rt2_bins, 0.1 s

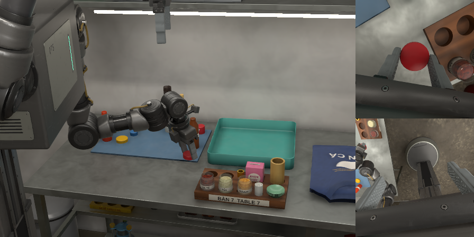R 385 33 657, 0 0 -100, 0 -100 0, 110. L 402 427 106, 20 17 -97, 63 -78 -1, 49. Base. Camera 531 -1203 1004, -9 90 -42, 100 8 -5

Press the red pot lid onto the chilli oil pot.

0 128 128 128 128 128 128 0 137 113 130 128 128 120 165 128 128 128
